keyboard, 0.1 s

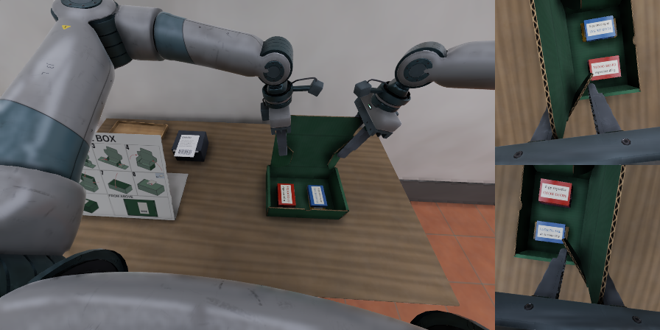R 288 440 377, -20 98 1, 5 0 100, 34. L 108 439 385, 21 98 -1, -5 0 -100, 35. Base. Head 9 54. Camera 641, 0 81 58, 100 0 0

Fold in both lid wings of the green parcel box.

R> a1 w3 x7 L> d2 w2 x7
